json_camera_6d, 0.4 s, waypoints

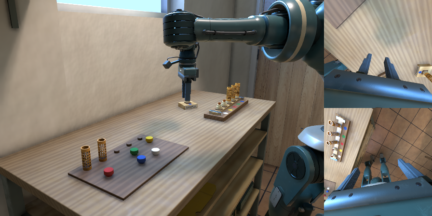R 661 -323 1112, 0 96 29, 100 -3 9, 110. L 98 -47 1023, 0 95 30, -15 -30 94, 37. Base. Camera 392, 0 -96 -29
{"right": {"position": [0.661, -0.323, 1.112], "rotation": [-0.093, -0.291, 0.952, 0.996, -0.026, 0.090], "gripper": 0.110}, "left": {"position": [0.098, -0.047, 1.023], "rotation": [-0.989, 0.049, -0.142, -0.150, -0.299, 0.942], "gripper": 0.037}, "base": [0.000, 0.000, 0.000]}

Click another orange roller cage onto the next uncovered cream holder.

{"right": {"position": [0.661, -0.323, 1.112], "rotation": [-0.094, -0.292, 0.952, 0.996, -0.026, 0.090], "gripper": 0.110}, "left": {"position": [-0.009, -0.008, 0.920], "rotation": [-0.966, 0.079, -0.248, -0.260, -0.288, 0.922], "gripper": 0.037}, "base": [0.000, 0.000, 0.000]}
